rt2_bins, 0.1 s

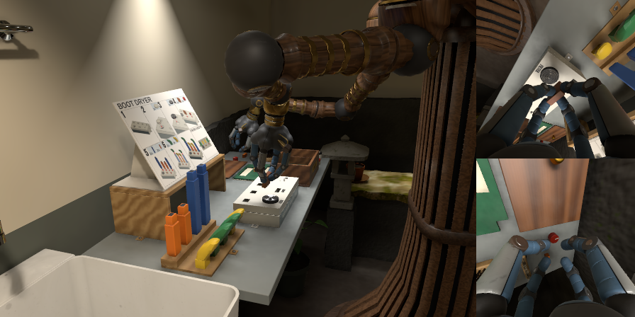R 741 -541 84, 42 -20 -88, 51 -75 41, 37, tips 0 -29 179, 28 0 179, 0 29 179, -28 0 179. L 462 124 167, 15 -13 -98, 21 97 -10, 35, tips 0 27 179, 14 0 179, 0 -28 179, -15 0 178. Base. Camera 237 1239 555, 27 -92 -28, -96 -27 -3

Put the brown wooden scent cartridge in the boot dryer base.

0 128 128 128 128 128 128 205 128 128 128 128 128 128 128 128 128 128 128 128 124 109 125 124 125 132 229 128 128 128 128 128 128 128 128 128 128 128 128 128 128 128
